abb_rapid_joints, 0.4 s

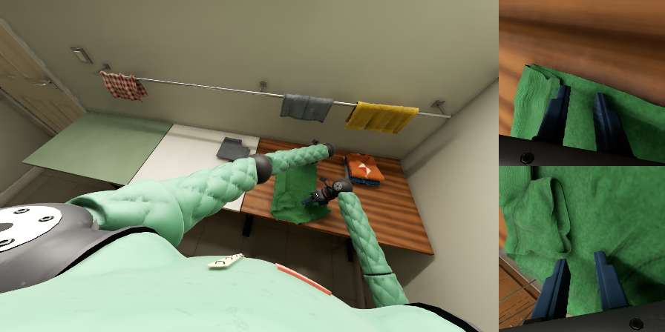R joints 1 25 -16 101 61 -90 -7, 572 -195 40, -14 59 -79, 41 -70 -59, 26. L joints 52 -14 -73 32 15 -91 49, 870 -133 35, 21 58 -79, 1 -81 -59, 25. Torso joints 927. Base. Camera 135 10 897, 57 15 -81, 24 -97 -1
T_ROB_R: MoveAbsJ [1.1,25.1,-15.9,101.4,61.3,-90.2,-6.5], vmax, fine, tool0;
T_ROB_R: g_MoveTo 26.0;
T_ROB_L: MoveAbsJ [51.9,-14.2,-73.3,31.9,15.4,-91.0,49.2], vmax, fine, tool0;
T_ROB_L: g_MoveTo 24.7;
Set_torso [927.3];
Set_base [0.0,0.0,0.0];

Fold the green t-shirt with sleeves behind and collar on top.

T_ROB_R: MoveAbsJ [0.9,30.0,-16.5,107.0,53.3,-89.9,-4.2], vmax, fine, tool0;
T_ROB_R: g_MoveTo 25.9;
T_ROB_L: MoveAbsJ [51.6,-12.1,-70.9,39.8,19.9,-86.7,51.8], vmax, fine, tool0;
T_ROB_L: g_MoveTo 24.6;
